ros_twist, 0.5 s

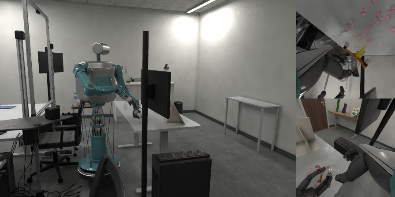R 461 74 208, 4 54 -84, 97 -23 -10, 62, tips 15 8 125, 24 85 126, 7 85 125. L 465 158 110, 90 -43 11, 21 63 75, 26, tips 14 -31 124, 23 -72 125, 6 -72 125. Base. Camera 1846 -1386 626, -62 76 -17, 77 63 1

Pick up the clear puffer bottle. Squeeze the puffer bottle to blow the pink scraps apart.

right_twist: {linear: {x: -0.013, y: -0.041, z: 0.036}, angular: {x: 0.00, y: 0.00, z: 0.00}}
right_gripper: {position: 0.062}
right_thumb: {thumb_x: 0.000, thumb_y: 0.000, thumb_z: 0.000}
right_index: {index_x: 0.000, index_y: 0.000, index_z: 0.000}
right_middle: {middle_x: 0.000, middle_y: 0.000, middle_z: 0.000}
left_twist: {linear: {x: -0.062, y: 0.081, z: -0.003}, angular: {x: 0.81, y: -0.39, z: -0.12}}
left_gripper: {position: 0.011}
left_thumb: {thumb_x: 0.000, thumb_y: 0.000, thumb_z: 0.000}
left_index: {index_x: 0.000, index_y: 0.000, index_z: 0.000}
left_middle: {middle_x: 0.000, middle_y: 0.000, middle_z: 0.000}
cmd_vel: {linear: {x: 0.000, y: 0.000}, angular: {z: 0.000}}
